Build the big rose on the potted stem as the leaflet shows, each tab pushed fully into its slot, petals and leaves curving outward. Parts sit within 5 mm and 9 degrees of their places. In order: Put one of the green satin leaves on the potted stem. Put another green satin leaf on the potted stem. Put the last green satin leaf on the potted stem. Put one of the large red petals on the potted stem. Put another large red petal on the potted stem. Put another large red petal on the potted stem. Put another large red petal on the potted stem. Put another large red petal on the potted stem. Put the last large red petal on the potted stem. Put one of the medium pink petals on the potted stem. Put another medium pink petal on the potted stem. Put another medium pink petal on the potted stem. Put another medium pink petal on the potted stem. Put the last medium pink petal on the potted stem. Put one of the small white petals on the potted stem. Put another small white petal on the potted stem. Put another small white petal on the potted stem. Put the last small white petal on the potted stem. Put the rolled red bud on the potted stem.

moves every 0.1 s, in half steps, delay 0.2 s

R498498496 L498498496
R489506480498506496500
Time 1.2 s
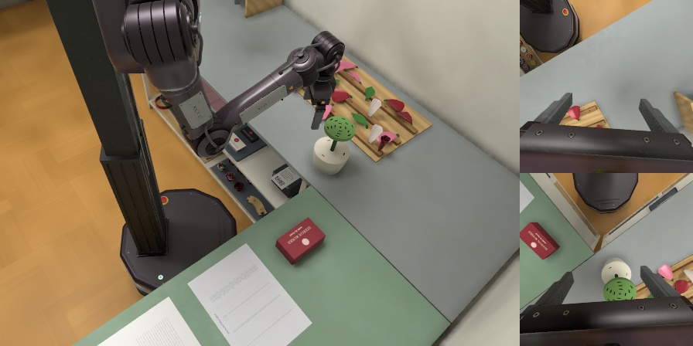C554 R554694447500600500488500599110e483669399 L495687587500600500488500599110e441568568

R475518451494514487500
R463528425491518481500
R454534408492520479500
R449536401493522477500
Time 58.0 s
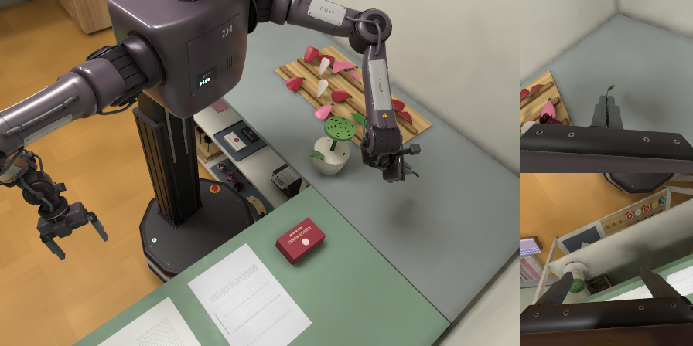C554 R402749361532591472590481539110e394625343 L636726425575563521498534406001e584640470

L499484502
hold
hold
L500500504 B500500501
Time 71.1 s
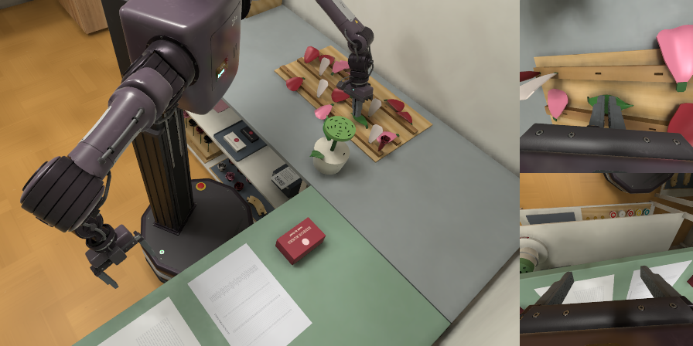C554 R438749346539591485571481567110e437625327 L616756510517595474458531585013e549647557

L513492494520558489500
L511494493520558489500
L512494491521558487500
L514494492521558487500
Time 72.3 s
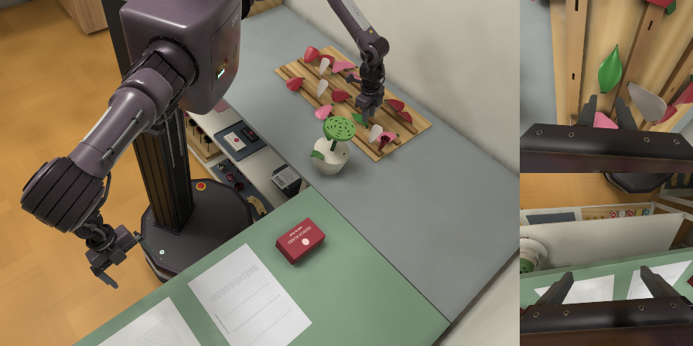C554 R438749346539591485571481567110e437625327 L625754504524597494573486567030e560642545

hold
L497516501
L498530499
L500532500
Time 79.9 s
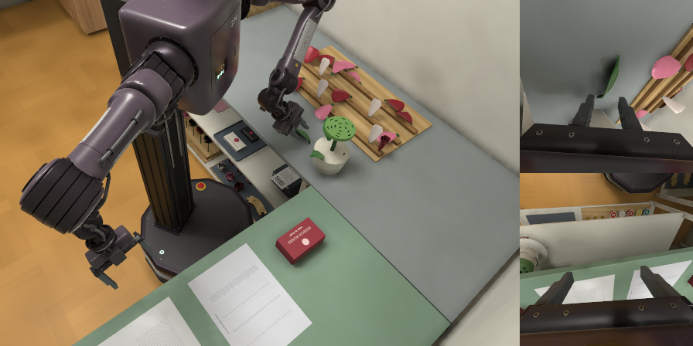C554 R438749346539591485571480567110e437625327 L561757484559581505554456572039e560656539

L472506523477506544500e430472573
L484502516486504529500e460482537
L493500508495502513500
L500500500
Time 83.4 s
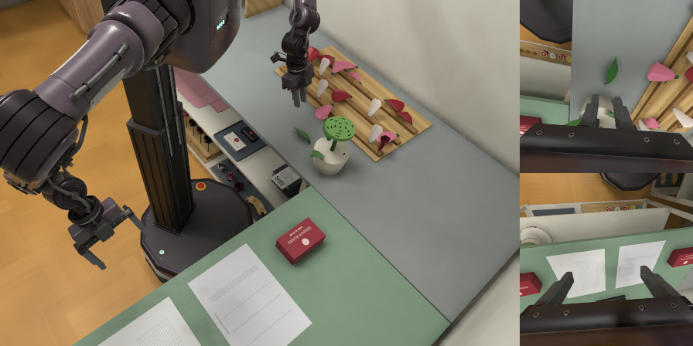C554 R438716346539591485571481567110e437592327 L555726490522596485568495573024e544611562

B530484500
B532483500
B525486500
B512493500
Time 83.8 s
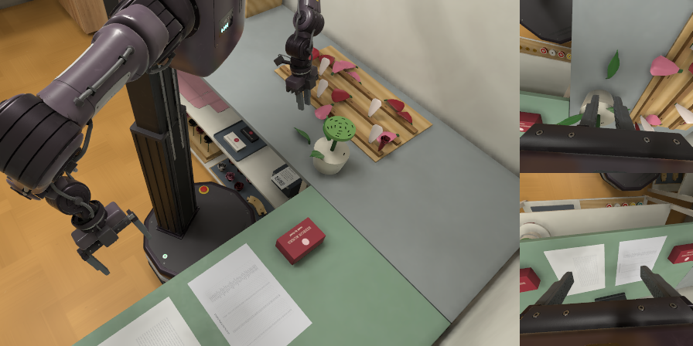C554 R442716341540590484571481567110e443592320 L559726484523596485568496573024e549611556

hold
hold
hold
hold
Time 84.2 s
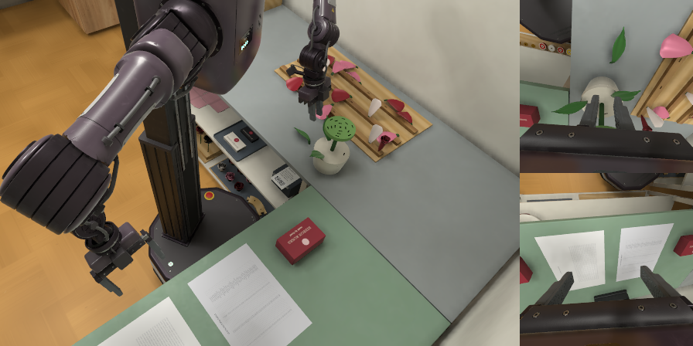C554 R450717332539591485571481567110e448592314 L566726475522597486568495573024e554611550

hold
hold
hold
hold
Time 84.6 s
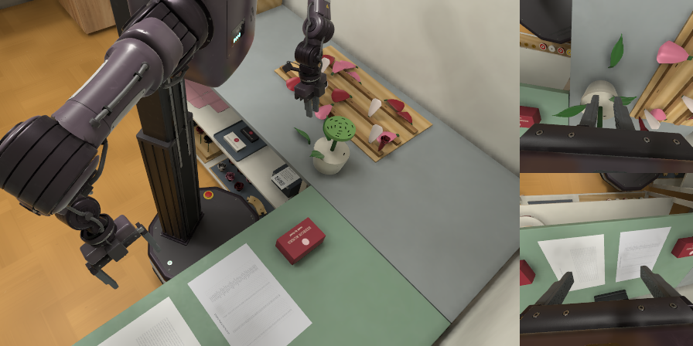C554 R448716334539591484571481567110e448592315 L565726478523596485568496573024e554611550

hold
R498498503 L496524519486506504500
L498550531473514507500
L498568543463518511500e466504522
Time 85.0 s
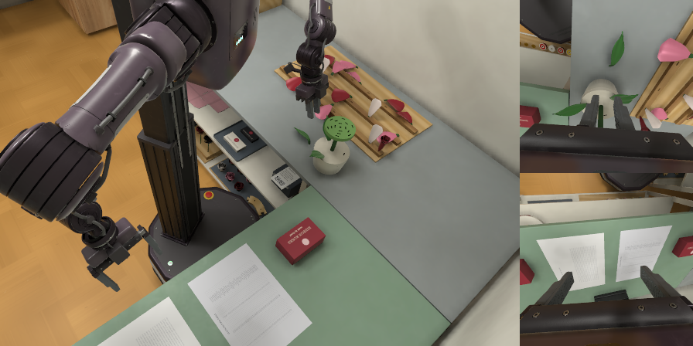C554 R448716334539591485571481567110e448592314 L565726477522596485568495573024e554611550

L499576550456522511500e482520508
L497582554456522509500e501536491
L495578548458520508500e518554473
L494564534470516508500
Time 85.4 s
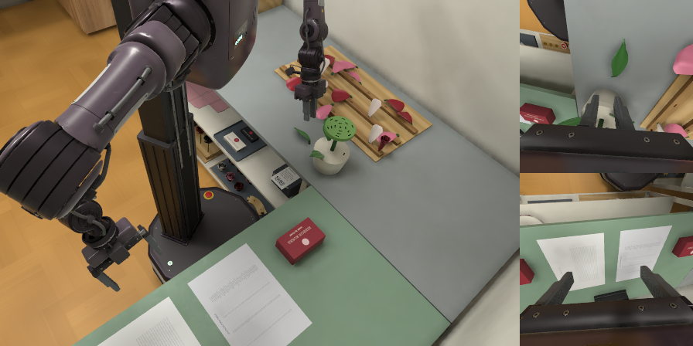C554 R449716334539591485571481567110e448591314 L565740485511591459576519562024e549613554

L497548517481510505500
L497526505490504501500
L496508502
hold
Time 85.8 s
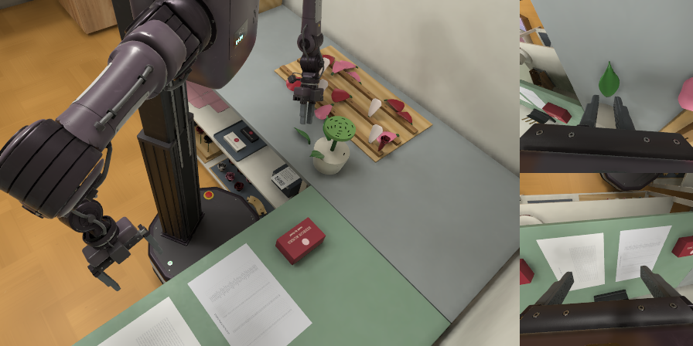C554 R449716334539591484571481567110e448591314 L564755493499578438581537546024e552625547

hold
hold
hold
L498498499
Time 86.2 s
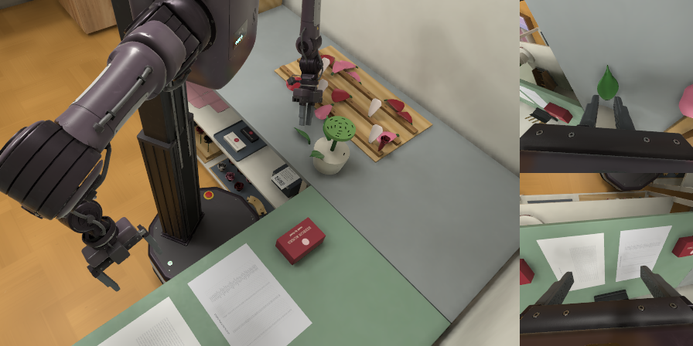C554 R449716334539591485571481567110e448592314 L564756493499578437581537545024e552626547

L498498499
hold
L500500500
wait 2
L496498500504512489476
L493498496508526475500
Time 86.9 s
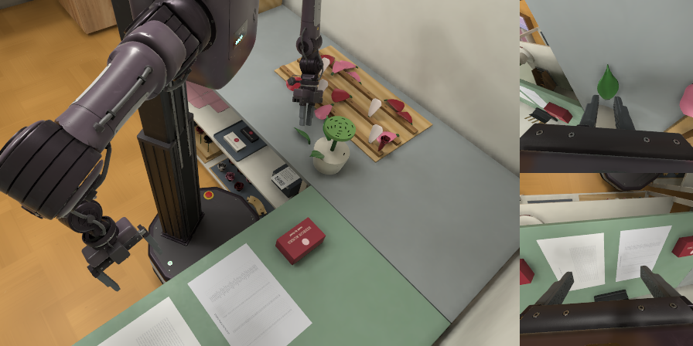C554 R449716334539591485571481567110e448591314 L564756493499578437581537545024e552626547

L493498496511536465500e496492507
L491498495516542461500
L490498494519544460500
L492498493518546462500e494494506
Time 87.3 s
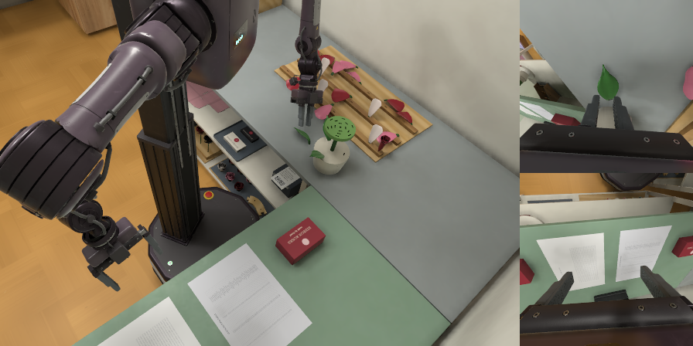C554 R449716334539591485571481567110e448592314 L563756492502581441593520531014e552625547

L491498495517548463500
L491498495518548464500
L492498493520548465500
L490498494521548468500e500500500
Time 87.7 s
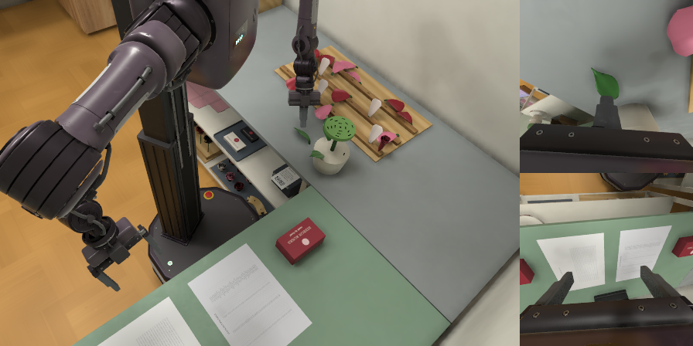C554 R449716334539591485571481567110e448591314 L561756491508587451599489497000e551623549

L491498495522550471500e497502501
L490498497523552472500e505502496
L490500494522550474500e510504492
L491500495521548475500e499508497
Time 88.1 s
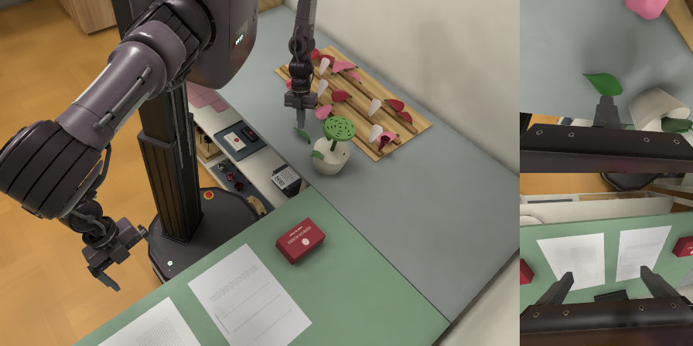C554 R449716334539591485571481567110e448591314 L560755489513591461585469458000e551623549

L493502496518540481500e497510498
L494502499514530487500
L498502499508516493500
L500500500
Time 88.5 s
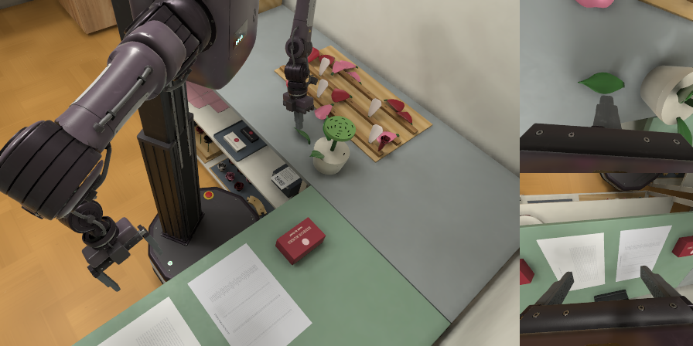C554 R449716334539591485571481567110e448591314 L558756488518594470558465426000e552625548

hold
hold
L499514506498500499500
L498526508
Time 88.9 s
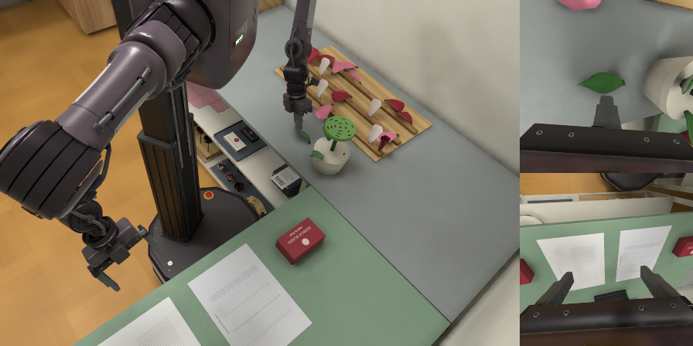C554 R449716334539591485571481567110e448591314 L558756488518594472551467421000e552625547

L494524503498500499500
L492518498
L490516497
L489516496
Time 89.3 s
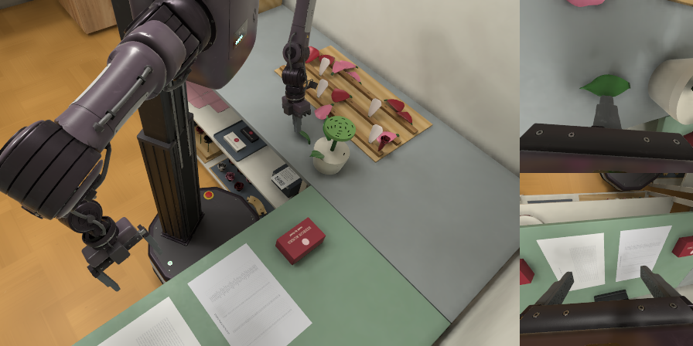C554 R449716334539591485571481567110e448591314 L557760488519594471551465421000e553628545

L491518495500500500500
L492514493
L492498498
L494482499
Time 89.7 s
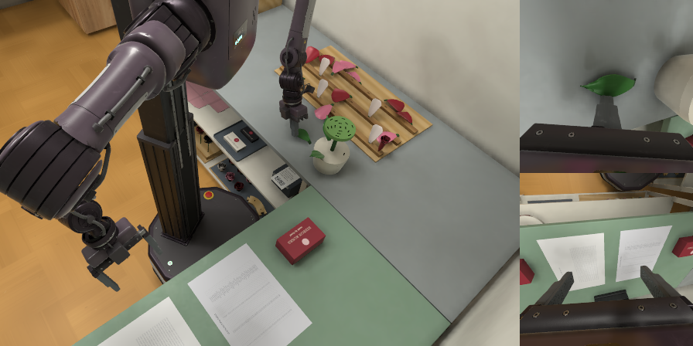C554 R449716334539591485571481567110e448591314 L555764487519594471551465421000e553632543

L497468501
L499460502
L500472500
hold
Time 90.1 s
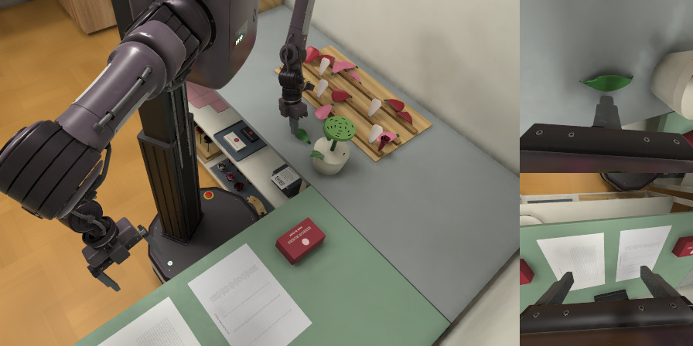C554 R449716334539591485571481567110e448591314 L555759487519594471551466421000e552630545

hold
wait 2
L496500502
L500492504499508495525
L505476507496522486500
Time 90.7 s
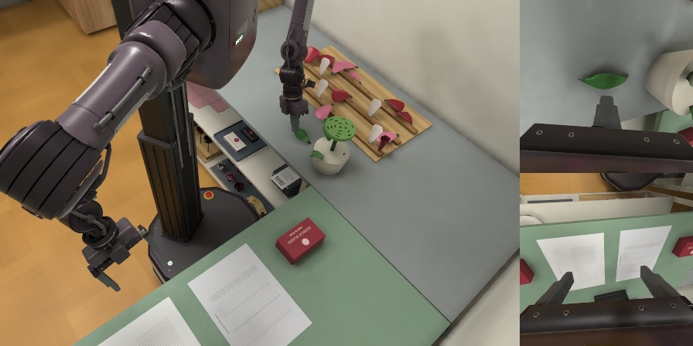C554 R449716334539591485571481567110e448591314 L555757486519594471551465421000e552627546

L508468510494536475500
L512472512493546468500
L512478512492550465500
L511484513492552465500e479494516
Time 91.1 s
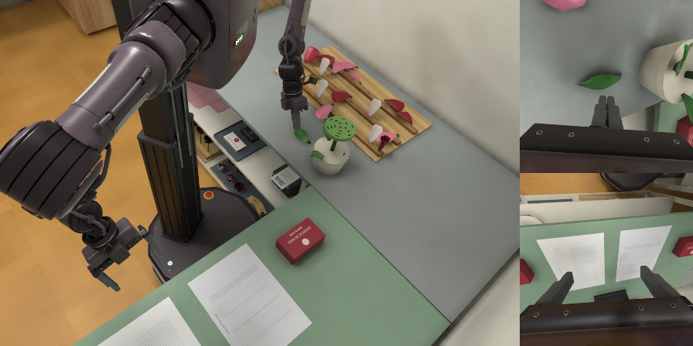C554 R449716334539591485571481567110e448591314 L556753488523591465534459415009e550624549

L511490513491552464500e482502510
L511496513491552464500e496508500
L510500511492552465500e499516495
L507506511491552467500e494520494
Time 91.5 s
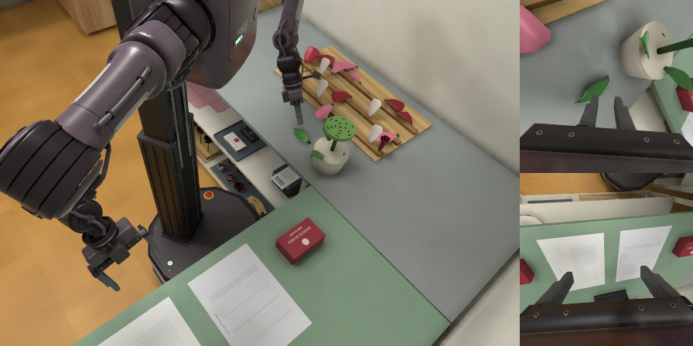C554 R449716334539591485571481567110e448591314 L559749490529581449487451414025e547623552

L507514511491552467500e497530489
L507520511492550465500
L506526510492544470500
L503530506494534478500
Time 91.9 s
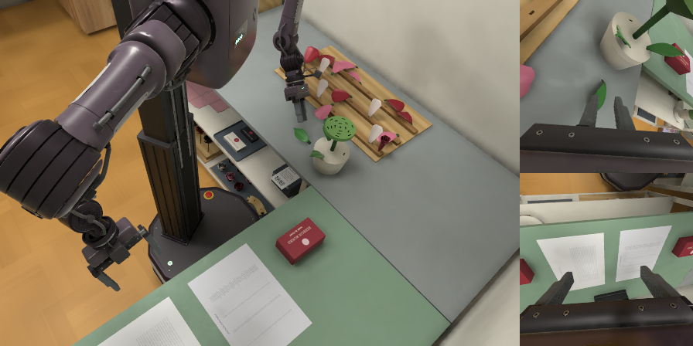C554 R449716334539591485571481567110e448591314 L561751492525570433442455432025e546628550

L501524503496520486500
L499512502
hold
hold
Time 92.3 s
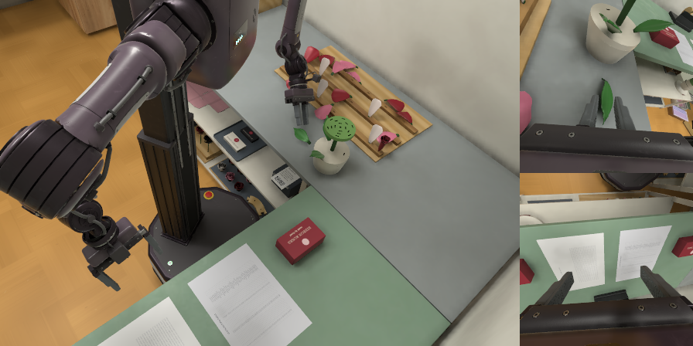C554 R449716334539591485571481567110e448591314 L562757494517562424420464452025e546637545

hold
hold
L504508489501500498500
L510516476
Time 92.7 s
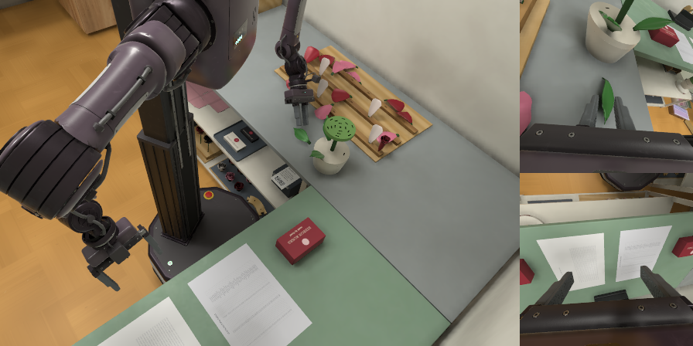C554 R449716334539591485571481567110e448591314 L562757494517562424420464453025e546637545

L509518473
L507516481501498498500
L502512485
L502508489
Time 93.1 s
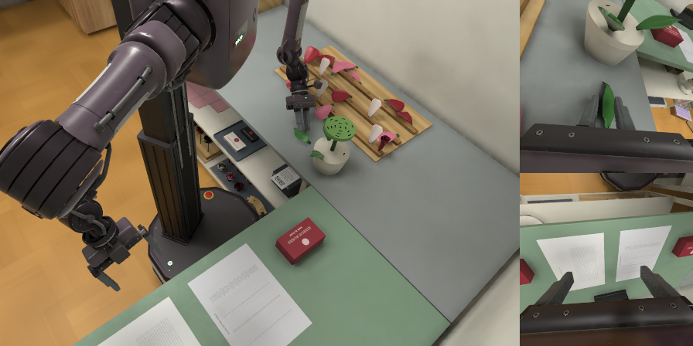C554 R449716334539591485571481567110e448591314 L564761489518563424419465452025e547640542

L500504496
hold
hold
L500500500500500500493
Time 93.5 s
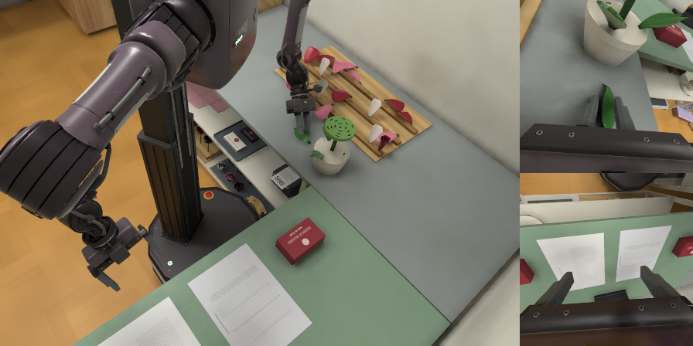C554 R449716334539591485571481567110e448591314 L565762487519563424419466452025e546642540

hold
hold
hold
hold
hold
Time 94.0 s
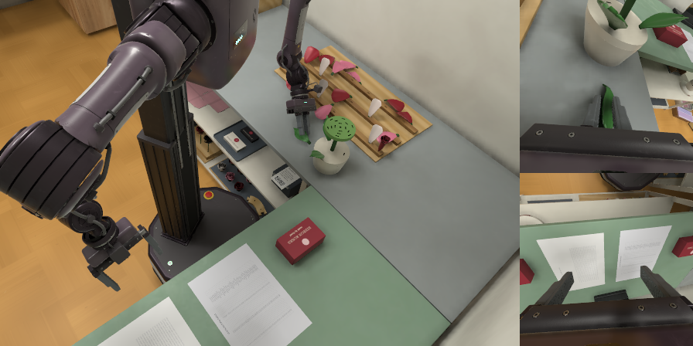C554 R449716334539591485571481567110e448591314 L565762487519563424419466452018e546643540

L497496501500500500496
L496492500
L494490499500500500497
L492492498
L492492498
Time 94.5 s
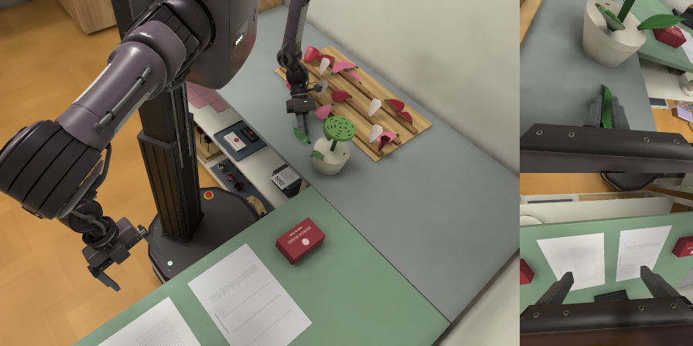C554 R449716334539591485571481567110e448591314 L564761487519563425419466452011e547642541

L492492498
L492492498498500499496
L492492498
L492494498
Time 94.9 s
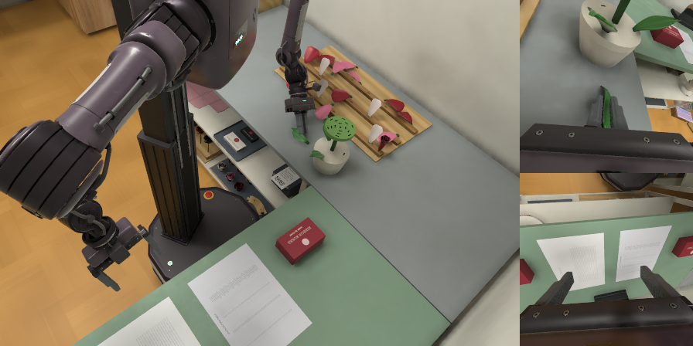C554 R449716334539591485571481567110e448591314 L563760486519563424419466452006e547640542

hold
hold
L497500501500500500495
hold
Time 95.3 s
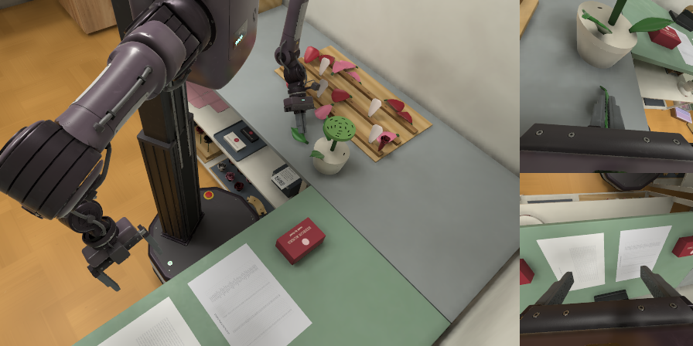C554 R449716334539591485571481567110e448591314 L562759485519562424419466452004e547639542

L499500502
L501490503
L501480503
L499472502
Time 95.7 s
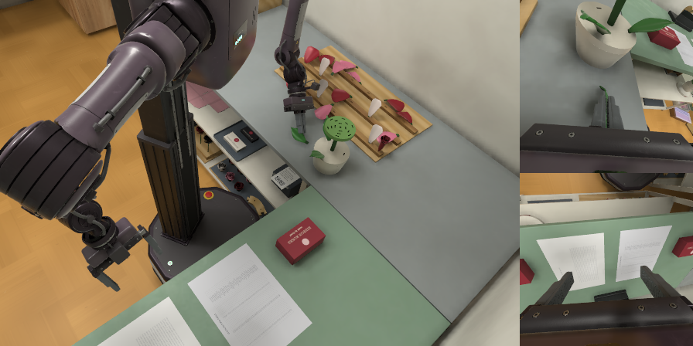C554 R449716334539591485571481567110e448591314 L562758485519562424420465452002e547639542

L497468501
L497478501
hold
hold
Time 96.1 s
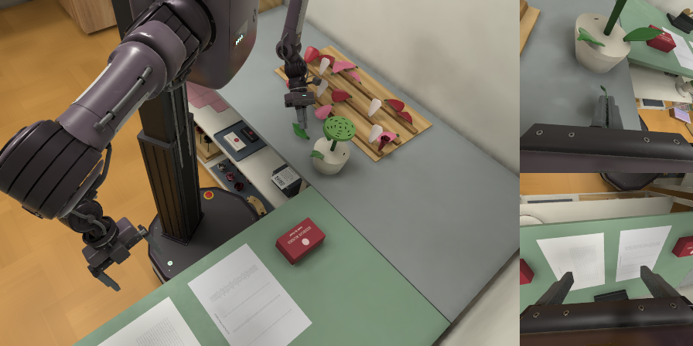C554 R449716334539591485571481567110e448591314 L562752486519563424419466452001e548634546

hold
L487476495
L471450486
L457434479
L448430474
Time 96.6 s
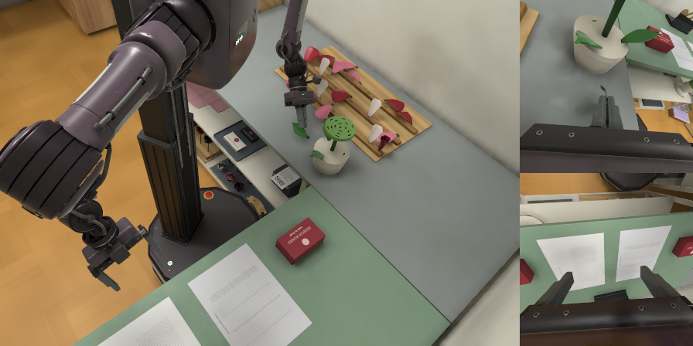C554 R449716334539591485571481567110e448591314 L561750485519562424419465452001e548631547

L454442475
L466458483
L483478490
L495492497
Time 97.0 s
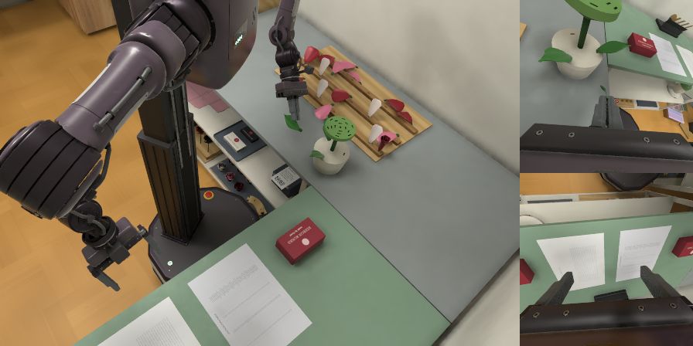C554 R448716334539591485571481567110e448592314 L551736480519563424419466451001e545620554

hold
L499500502
hold
hold
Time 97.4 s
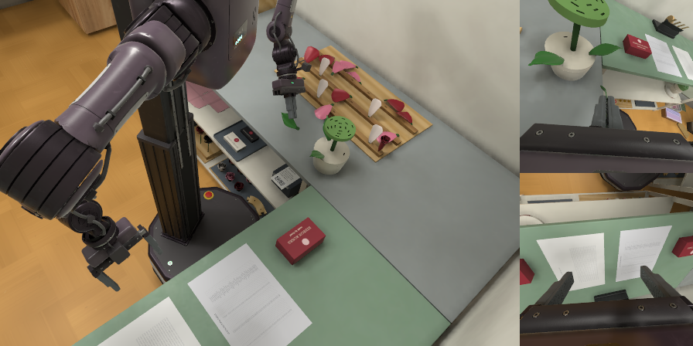C554 R449716334539591485571481567110e448591314 L549733479519563424419466452001e544618555

hold
L497500501
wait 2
B500499500
B497493500
B490483500
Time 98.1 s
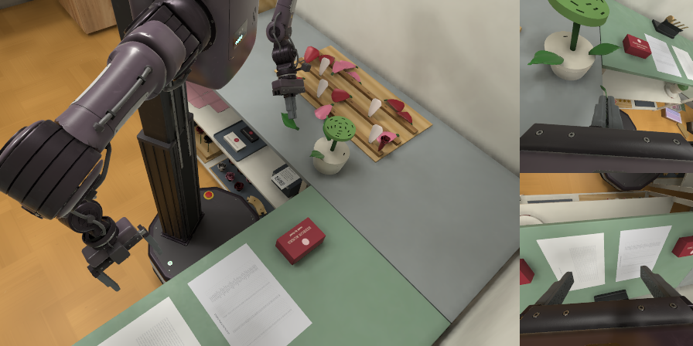C554 R449716334539591485571481567110e448591314 L548734479519562424419466452001e544619555

B483471500
B478460500
R488504493 B474453500
B471449500
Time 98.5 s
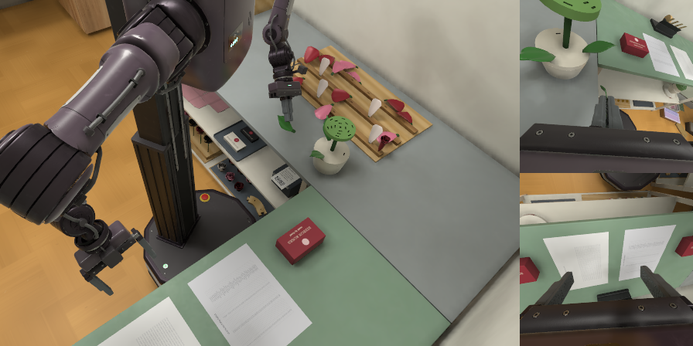C554 R444716330539591484572481567110e442592309 L543734474518562424420465452001e538619550

B471449499
B473452500
B477459500
B482467500
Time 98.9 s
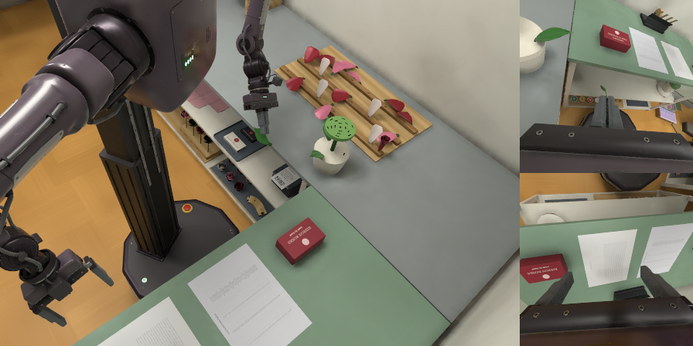C554 R422716312539591485571480567110e422592293 L522733457519563424419466452001e518619534

B488478500
B495490500
B499498494
B500501483
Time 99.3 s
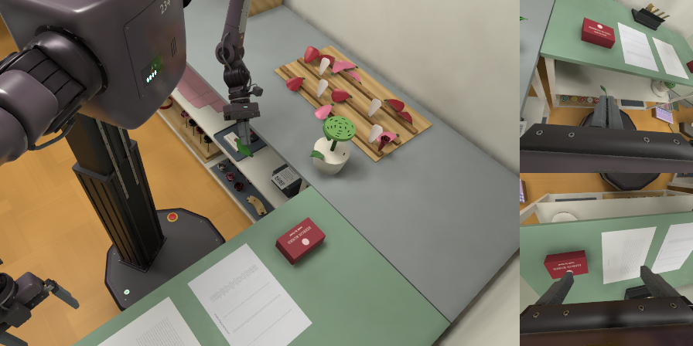C554 R408716301540591485571480567110e409591282 L509733446519562424419466452001e505619522

B500501469
B500500455
B500500444
B500500437
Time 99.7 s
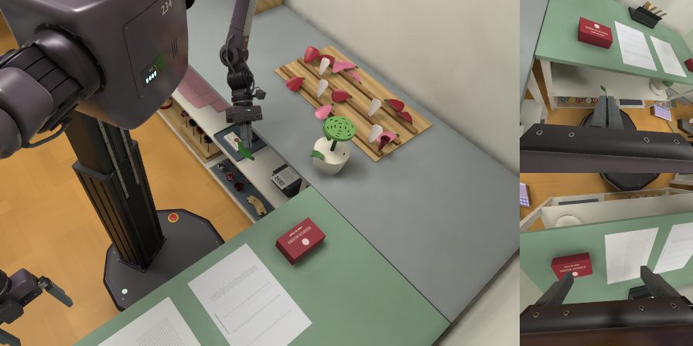C554 R404716303538591482575481563110e402591283 L511734443515562423417465456001e510619518

B500499432
B500499429
B500500429
B500501432
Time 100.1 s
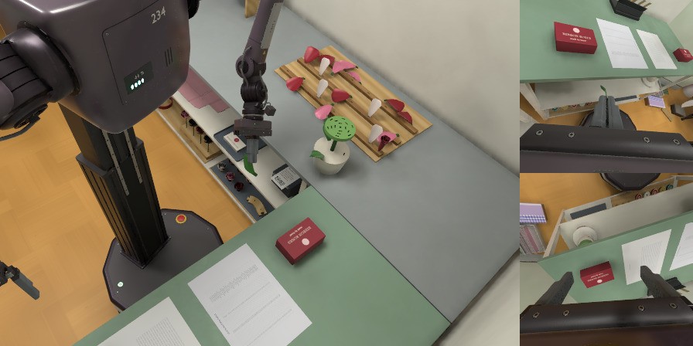C554 R383716310534591476585481548110e378591291 L515733426500562422410466473001e529619502

B500500438
B500500447
B500500459
B500500472
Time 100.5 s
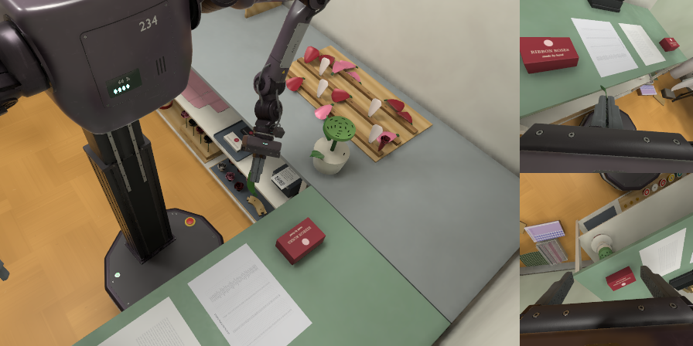C554 R362716323528591469594481529110e354591306 L516734409484562424406466492001e546619479

B500500486
hold
hold
hold
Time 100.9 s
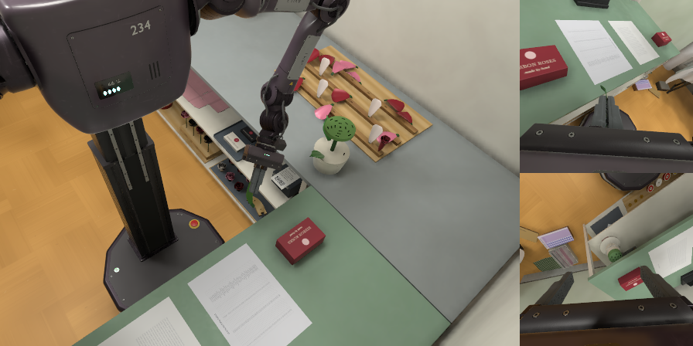C554 R354716330526591466596481520110e344592314 L515733401477562426406466501001e551619469

hold
hold
R499506502 L499504502
R499518502e500520500 L499518502e500520500
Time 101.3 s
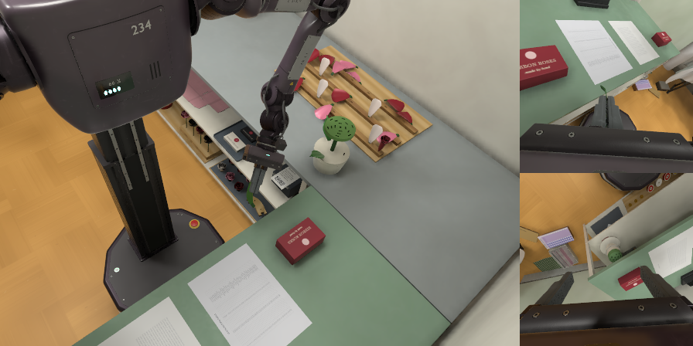C554 R354716330525591466596481520110e344591313 L515734401477562425406466501001e551619469

R499532502e501534498 L499532502e499534502
R499534502e501536498 L499536502e499536502
R499526502e501528498 L499528502e500528500
R499512502 L499514502e502512501
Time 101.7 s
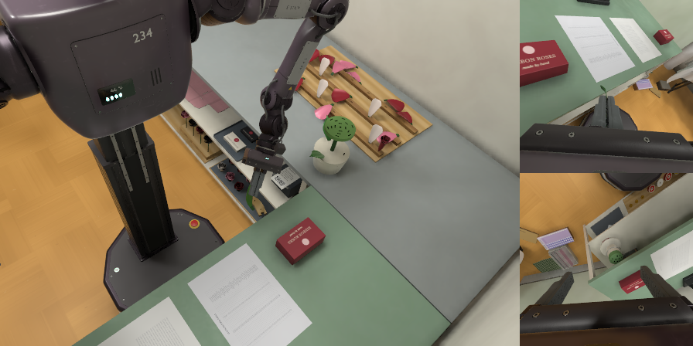C554 R354721330525591466596481520110e344596314 L515739401477562425406466501001e551623469

R499502502
hold
hold
hold
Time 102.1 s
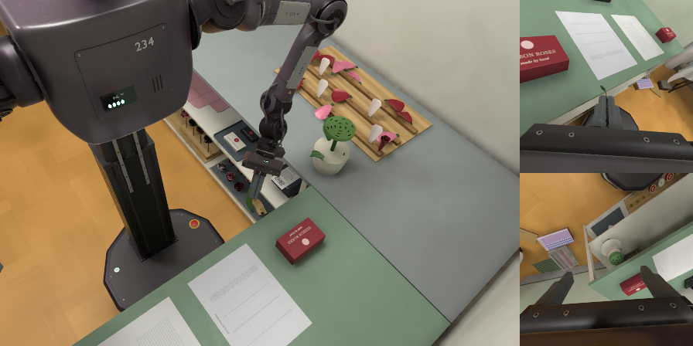C554 R354724330525591466596481520110e344600313 L515741401477562425406466501001e551627469

L531492483503488499500
L562484465505476499500
L587484451505468499500
L601486446505462499500
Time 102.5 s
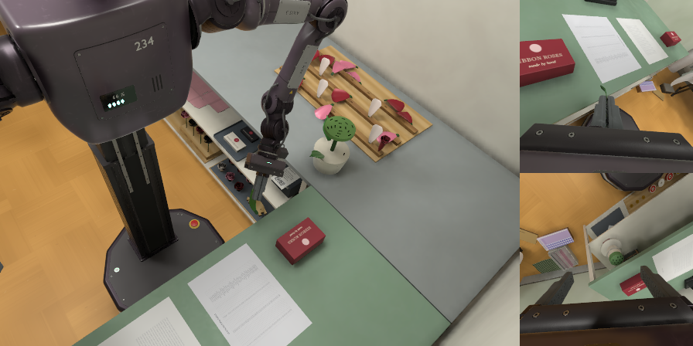C554 R354724330525591466596481520110e344600313 L520740399482563425406466494001e551626469

L609484443504456498500
L608480445500454500500
L609476448497452501500
L612472452495450501500
